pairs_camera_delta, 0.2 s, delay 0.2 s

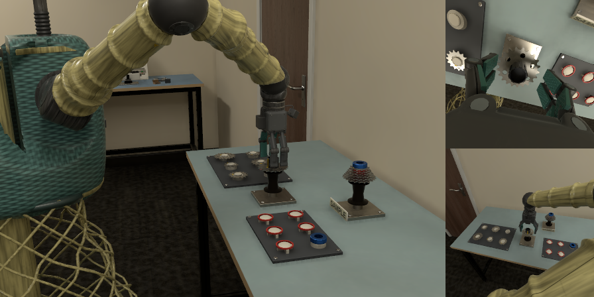R 148 27 1427, 2 96 29, 22 28 -93, 87. Base. Camera 564, -3 -96 -28

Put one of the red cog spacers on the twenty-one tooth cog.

position x=+23 y=+4 z=-78 rotation rx=-0.4 ry=-0.4 rz=-0.3 grip=-38 | base forward=+0 left=+0 turn_left=+0.0
